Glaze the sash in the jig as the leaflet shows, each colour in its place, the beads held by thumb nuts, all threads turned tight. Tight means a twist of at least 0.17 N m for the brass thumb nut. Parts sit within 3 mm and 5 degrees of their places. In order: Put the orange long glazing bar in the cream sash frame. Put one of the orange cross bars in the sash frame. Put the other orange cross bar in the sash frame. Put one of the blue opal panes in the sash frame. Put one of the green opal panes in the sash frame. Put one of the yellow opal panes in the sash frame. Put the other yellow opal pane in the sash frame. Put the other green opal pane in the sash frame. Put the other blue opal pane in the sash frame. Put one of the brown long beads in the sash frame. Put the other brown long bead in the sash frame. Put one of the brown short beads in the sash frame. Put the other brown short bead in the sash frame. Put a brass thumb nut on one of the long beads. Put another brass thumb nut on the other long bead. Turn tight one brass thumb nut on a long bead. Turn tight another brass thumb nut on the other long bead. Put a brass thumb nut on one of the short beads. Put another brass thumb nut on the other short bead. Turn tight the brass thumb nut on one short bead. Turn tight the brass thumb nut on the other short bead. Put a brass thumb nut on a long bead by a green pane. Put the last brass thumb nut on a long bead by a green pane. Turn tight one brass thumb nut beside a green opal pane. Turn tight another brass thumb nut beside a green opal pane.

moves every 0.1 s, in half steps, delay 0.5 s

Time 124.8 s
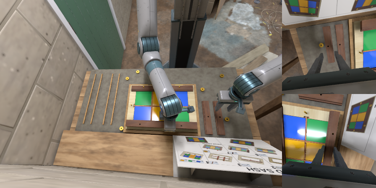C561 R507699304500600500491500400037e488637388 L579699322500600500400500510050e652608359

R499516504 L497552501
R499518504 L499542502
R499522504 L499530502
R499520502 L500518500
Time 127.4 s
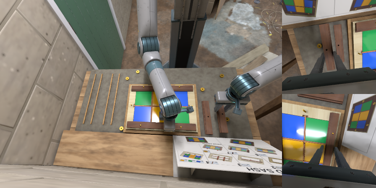C561 R507700305500600499492499400047e488638389 L577699322500600500400500509037e650608359

R369488587503434499500 L414518540
R369492587503434499500 L450512526
R369498585502434501500 L477504510
R374502585502436501500 L492500505499500502500
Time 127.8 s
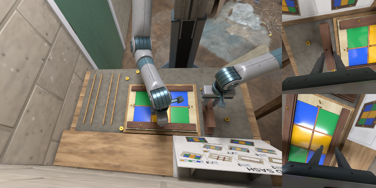C561 R495694312500600499512499401050e476641395 L559696329500600500400500510037e638610356

R386504576502442501500
R402504566502450501500 L501498503
R431504547502464501500
R459502529502478501500
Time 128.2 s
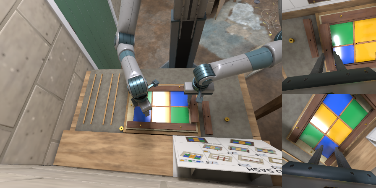C561 R474691326500600499547499411050e454641408 L543699337501600500400501509037e624614356

hold
R495498507500496500500
hold
hold
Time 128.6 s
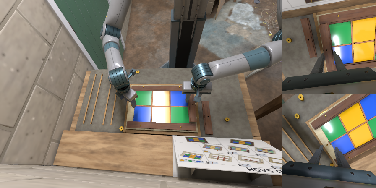C561 R454692338500600499573500432050e436636421 L542699337500600500400500510037e623615356

hold
hold
hold
R504496501
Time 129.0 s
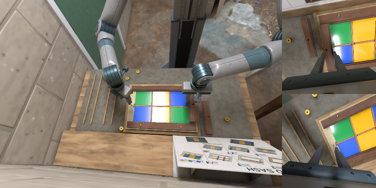C561 R449693342500600500580500440050e431634425 L542699337500600500400500510037e623615356

hold
hold
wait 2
R502498501
hold
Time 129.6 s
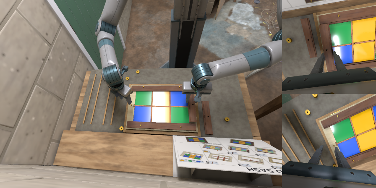C561 R449693342500600500580500440050e431634425 L542699337500600500400500510037e623615356

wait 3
L504498501
hold
hold
L504502501
L504506501
L503510503
L501510503
L501512503
L502514501
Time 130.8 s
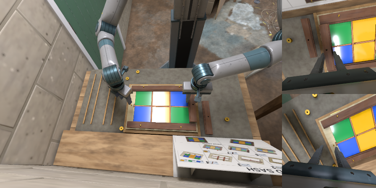C561 R449693342500600500580500440050e431634425 L542699337500600500400500510037e623615356

L502514501
L502514501
L501514503
L501512503
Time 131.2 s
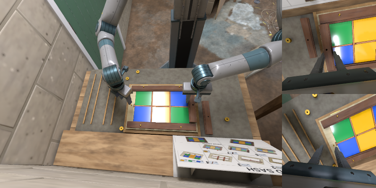C561 R449693342500600500580500440050e431634425 L542701337500600500400500509037e623615357

L501510503
L502508501
hold
hold
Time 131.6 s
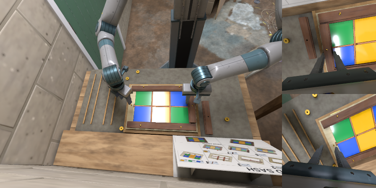C561 R449693342500600500580500440050e431634425 L542704337500600500400500510037e623616358

hold
R508498501 L503500503500500500510
R520496499500498500500 L503498503
R548496492500494500500 L503488503
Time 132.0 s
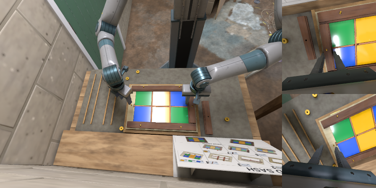C561 R449693342500600500580500440050e431634425 L542706337500600500400500510037e622617358

R578494485500490500500 L504474501
R615494477500484500500 L505452504
R641494472500480500500 L512440509
R659494470500478500500 L531444525
R666494469500476500500 L556460545500500500488
